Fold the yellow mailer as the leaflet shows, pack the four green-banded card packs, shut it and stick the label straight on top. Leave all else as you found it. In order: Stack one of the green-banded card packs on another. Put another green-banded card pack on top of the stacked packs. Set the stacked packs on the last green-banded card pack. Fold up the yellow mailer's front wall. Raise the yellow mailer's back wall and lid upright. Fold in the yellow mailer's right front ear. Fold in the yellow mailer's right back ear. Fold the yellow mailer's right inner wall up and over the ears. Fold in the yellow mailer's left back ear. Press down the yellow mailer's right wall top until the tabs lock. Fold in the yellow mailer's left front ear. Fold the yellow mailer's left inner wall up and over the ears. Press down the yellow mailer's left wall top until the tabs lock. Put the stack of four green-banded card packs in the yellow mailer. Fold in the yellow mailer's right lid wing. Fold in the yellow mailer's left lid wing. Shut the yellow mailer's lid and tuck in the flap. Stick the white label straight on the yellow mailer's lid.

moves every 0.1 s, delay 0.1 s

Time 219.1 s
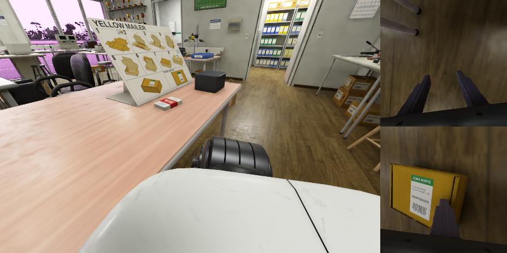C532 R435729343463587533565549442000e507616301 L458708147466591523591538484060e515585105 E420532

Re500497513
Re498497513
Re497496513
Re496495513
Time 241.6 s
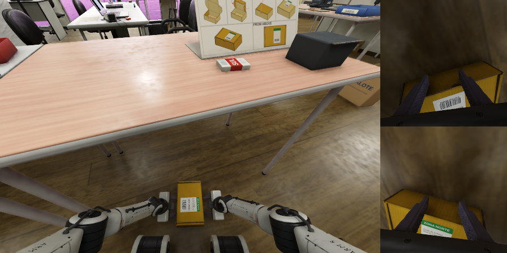C546 R526731307473594521503522403068e564603261 L479731306525594523497477597068e438604259 E500546

Le500498504
hold
R498500500e497498504 L502499501
R497500500e495497505 L503500500
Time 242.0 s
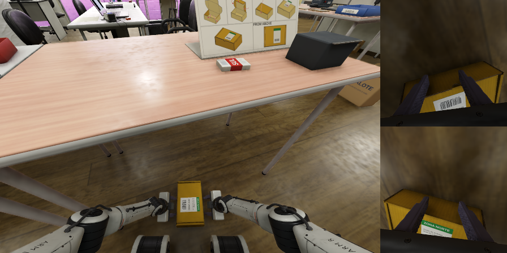C546 R526731307473594521503522403068e564603262 L479731306525594523497477597068e438603260 E500546

R497500501 L504500500
R496500500 L505500500
hold
hold
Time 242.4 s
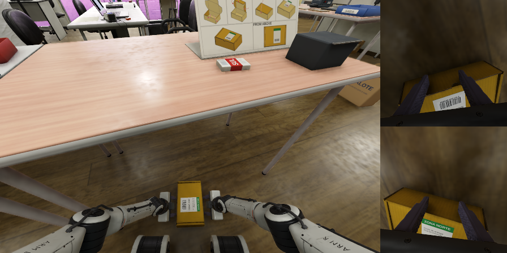C546 R524731307473594521503522403068e562602263 L480731306525594523497477597068e440603260 E500546

L503499499
R496500499 L505499499
R494500499 L507499500
R492499499 L509499500
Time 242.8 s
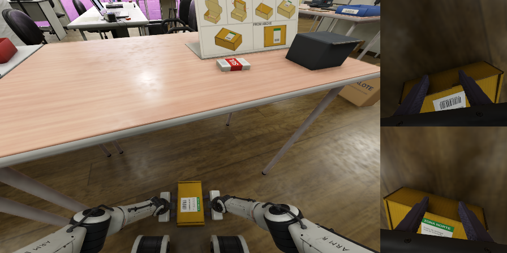C546 R524732307474594521503522403068e562602263 L480732306524594523497477597068e440603260 E500546

R491499499 L511499499
R489499499 L512498499
L515498498
R497501498500500501500 L500500500500500500500
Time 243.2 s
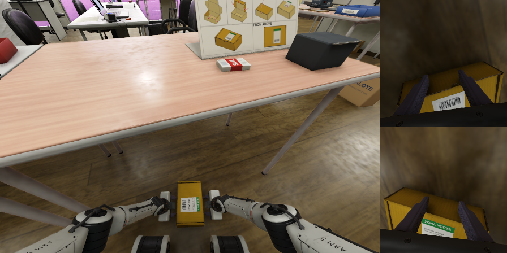C546 R525732308475595521503523403068e561602263 L480732306523595523497477597068e441603260 E500546

hold
R497501497 L500500500500500500500
hold
hold
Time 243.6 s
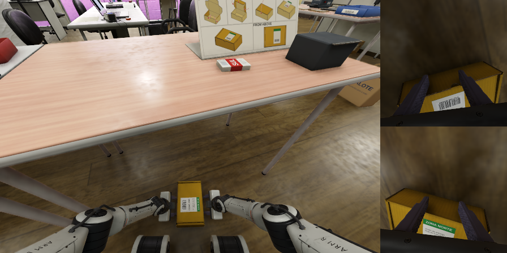C546 R525732308475594522503523403068e561602263 L480732307523594523497477597068e441603260 E500546

hold
R499500499
Le502498504
L500500500
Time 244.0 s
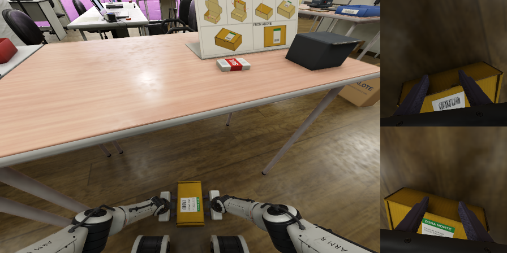C546 R524732307474594521503523403068e561602263 L480732306523594523497477597068e441603260 E500546

hold
Re497497504
hold
Re496497505
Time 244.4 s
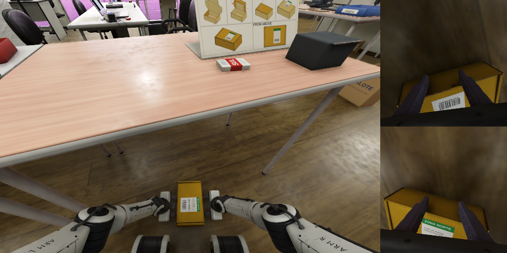C546 R524732307474594521503523403068e561602263 L480732306523594523497477597068e442603261 E500546

hold
Re496498504
Re496498504
Re495497505
R500500499499500500538e495496506 L499500500500500500538
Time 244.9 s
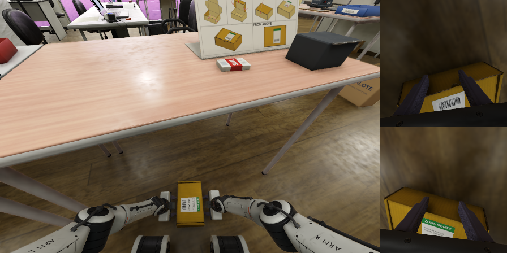C546 R524732307475594521503523403068e560601265 L480732306523595523497477597068e442603261 E500546

R505499495496499502500e504495508 L497498495496500498500
R510496491492498504500e517497505 L495495490492501495500
R508496489490499504500e515500500 L496495488490501494500
R501497489490499504500 L501497488490501495500
